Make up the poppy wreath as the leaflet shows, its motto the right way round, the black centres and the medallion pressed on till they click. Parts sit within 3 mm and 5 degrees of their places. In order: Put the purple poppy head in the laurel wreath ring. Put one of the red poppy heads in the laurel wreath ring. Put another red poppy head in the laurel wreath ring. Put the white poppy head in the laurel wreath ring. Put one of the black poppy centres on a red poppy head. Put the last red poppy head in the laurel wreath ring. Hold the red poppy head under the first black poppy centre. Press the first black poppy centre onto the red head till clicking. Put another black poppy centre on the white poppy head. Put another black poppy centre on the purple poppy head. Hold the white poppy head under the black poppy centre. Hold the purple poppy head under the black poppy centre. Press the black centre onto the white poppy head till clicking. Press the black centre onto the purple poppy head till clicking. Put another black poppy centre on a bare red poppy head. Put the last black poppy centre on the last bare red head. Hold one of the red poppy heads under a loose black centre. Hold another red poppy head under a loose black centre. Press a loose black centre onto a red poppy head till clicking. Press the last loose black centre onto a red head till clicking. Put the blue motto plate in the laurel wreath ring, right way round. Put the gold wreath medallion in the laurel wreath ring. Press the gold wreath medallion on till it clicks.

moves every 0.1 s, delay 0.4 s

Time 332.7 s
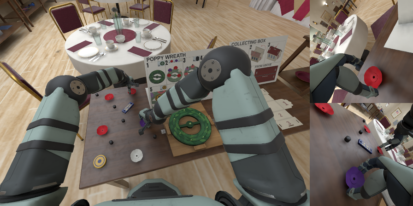C551 R486647331500600500441500581049t513505604i520568605m505567605r492534551e533537300 L460641390500600500493500400066t513500605i520421605m505421605r492466555e441559304

R510480499500502500500r500501499
R520477500500503500500
R531476501500504500500
R540479501500505500500
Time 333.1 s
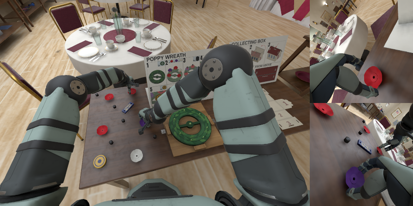C552 R487643331500600500441500581049t513505604i520567605m505567605r492534549e534535298 L460641390500600500493500400066t513500605i520421605m505421605r492466555e441559304

R544484501500505500500
R546489502500505500500
R547494502500505500500
R545499502500505500500
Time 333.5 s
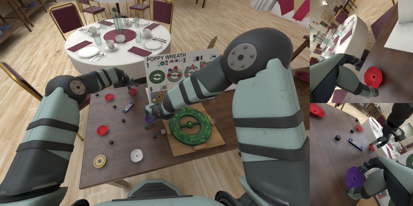C551 R498635332500600500446500584049t513505604i520567605m505567605r492535549e544526294 L460641390500600500493500400066t513500605i520421605m505421605r492466555e441559304

R537503501500505500500
R528505501500504499500
R517505500
R508504499
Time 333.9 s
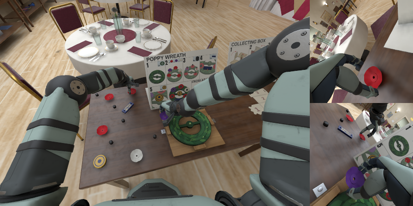C551 R517632333499600500453500588049t513505604i520567605m505567605r492535549e560523292 L460641390500600500493500400066t513500605i520421605m505421605r492466555e441559304

R503502499
hold
hold
hold
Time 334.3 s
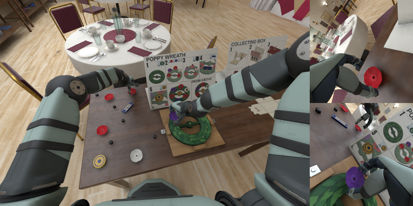C551 R526634334500600500456500590049t513505604i520567605m505567605r492535549e565524292 L460641390500600500493500400066t513500605i520421605m505421605r492466555e441559304

hold
R499499499
hold
R499499500
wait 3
R500503498 L500506499
R500508497 L501512499i500502500m500502500
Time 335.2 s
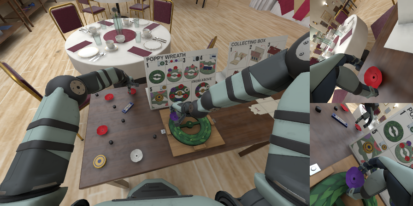C551 R526634334500600500456500590049t513505604i520567605m505567605r492535549e565524292 L460641390500600500493500400066t513500605i520421605m505421605r492466555e441559304

R500512498 L501515499t500497500i500505500m500505500
R500513499t500506500i499497500m500498500r500501500 L500513499
R500510499t500502500i500499500m500499500r500501500 L499507499i500505500m500505500
R500506498t500499500i500501500m500501500r500499500 Lt500498499i500505500m500505500
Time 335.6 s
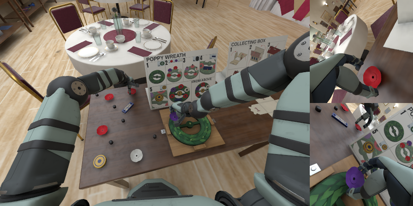C551 R526636334500600500456500590049t513505604i520567605m505567605r492535549e565525294 L460643390500600500493500400066t513500605i520422605m505421605r492466555e442561305

R500503499r500499500 L500499498t500498499i500505500m500505500
Rt500499500i500501500m500501500 Lt500497500i500505500m500505500
Rt500499500i500501500m500501500 Lt500495500i500505500m500505500
R500499499t500497500i500503500m500503500 Lt500499500i500505500m500505500
